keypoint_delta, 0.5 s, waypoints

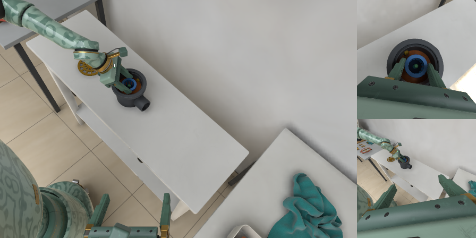R -22 528 81, 12 54 84, 98 -21 -1, 110. L -93 838 556, 57 82 1, 1 0 -100, 56. Camera 930, 10 89 44, 99 -12 0

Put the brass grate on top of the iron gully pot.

R500500500 L500495501500500484499500514
